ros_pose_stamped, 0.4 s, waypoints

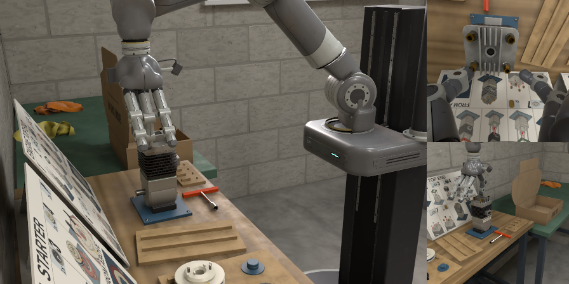R 680 67 1050, 1 1 -100, -1 100 1, 76, tips 0 -52 176, 30 125 157, 0 47 178, -30 124 157. Base. Camera 898 1036 1364, -35 -88 -33, -92 38 -2
pose: {position: {x: 0.6799, y: 0.0667, z: 1.0497}, orientation: {x: -0.007, y: 1.000, z: 0.005, w: 0.003}}
gripper: {position: 0.0755}
thumb: {thumb_x: 0.0000, thumb_y: -0.0519, thumb_z: 0.1764}
index: {index_x: 0.0303, index_y: 0.1249, index_z: 0.1568}
middle: {middle_x: 0.0000, middle_y: 0.0469, middle_z: 0.1783}
ring: {ring_x: -0.0303, ring_y: 0.1243, ring_z: 0.1567}
base: {forward: 0.0000, left: 0.0000, turn_left: 0.000}

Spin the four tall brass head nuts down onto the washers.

pose: {position: {x: 0.6083, y: 0.0678, z: 1.0497}, orientation: {x: -0.002, y: 1.000, z: 0.009, w: -0.001}}
gripper: {position: 0.0738}
thumb: {thumb_x: 0.0000, thumb_y: -0.0494, thumb_z: 0.1754}
index: {index_x: 0.0303, index_y: 0.1251, index_z: 0.1570}
middle: {middle_x: 0.0000, middle_y: 0.0477, middle_z: 0.1781}
base: {forward: -0.0002, left: 0.0000, turn_left: 0.000}
